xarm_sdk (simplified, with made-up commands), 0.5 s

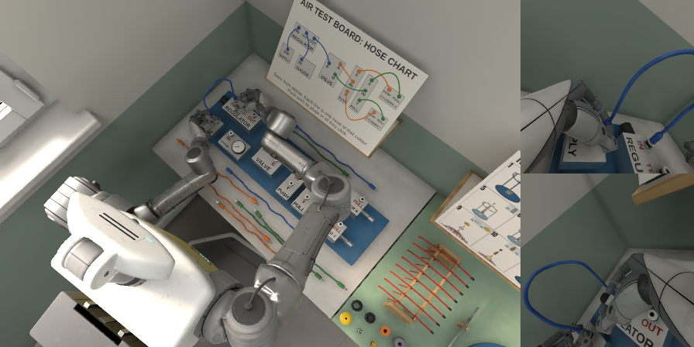R 628 242 858, -40 82 -42, 92 34 -20, 11, tips 17 31 122, 18 70 123, 7 47 80, -11 43 71. L 560 314 801, 88 -4 -48, -3 -100 4, 0, tips 18 -41 121, 19 -63 123, 7 -48 68, -11 -47 60. Base. Camera 182 -265 2036, 22 23 -95, 56 -83 -7
right.set_servo_cartesian([627.7, 242.0, 857.6, -154.5, -62.3, 87.6])
right.set_gripper_position(88)
right.move_thumb(16.5, 31.5, 122.3)
right.move_index(18.0, 70.2, 123.5)
right.move_middle(6.9, 46.6, 79.6)
right.move_ring(-10.7, 43.2, 71.2)
left.set_servo_cartesian([560.0, 314.5, 800.7, 175.6, -61.4, 2.1])
left.set_gripper_position(0)
left.move_thumb(18.2, -41.0, 121.2)
left.move_index(18.8, -63.0, 123.0)
left.move_middle(6.6, -48.2, 68.0)
left.move_ring(-10.7, -47.1, 60.1)
base.move(0.0, 0.0, 0.0)

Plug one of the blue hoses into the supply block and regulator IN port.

right.set_servo_cartesian([627.7, 242.0, 857.7, -154.5, -62.3, 87.6])
right.set_gripper_position(84)
right.move_thumb(16.4, 31.9, 122.3)
right.move_index(17.5, 70.5, 123.5)
right.move_middle(6.9, 46.8, 79.8)
right.move_ring(-10.7, 43.3, 71.1)
left.set_servo_cartesian([559.7, 314.2, 788.9, 175.5, -61.3, 2.2])
left.move_thumb(20.2, -66.1, 109.3)
left.move_index(23.8, -37.8, 106.7)
left.move_middle(6.6, -47.9, 68.0)
left.move_ring(-10.7, -46.5, 60.4)
base.move(0.0, -0.1, 0.0)
